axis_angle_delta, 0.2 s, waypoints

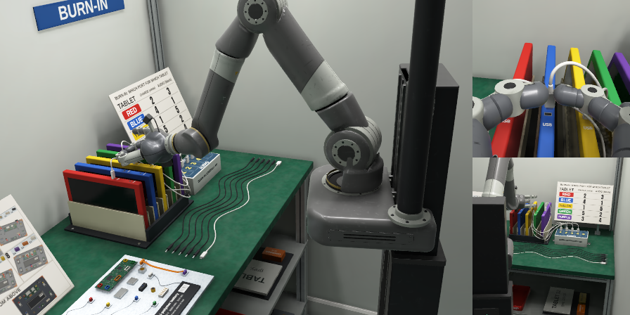R 729 -137 269, 94 -22 -26, -21 -98 5, 4, tips 0 -15 159, 30 94 176, 0 12 161, -30 94 176. Base. Camera 108 1139 854, 19 -89 -41, -98 -18 -6

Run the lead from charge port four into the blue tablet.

position: 0.8 -0.2 -1.5; rotation: -0.49 -0.85 -0.17 3.0; gripper: 0.0; thumb: 0.0 1.4 -0.9; index: 0.0 0.0 0.0; middle: 0.0 -2.0 -1.2; ring: 0.0 0.0 0.0
base: 0.0 0.0 0.0
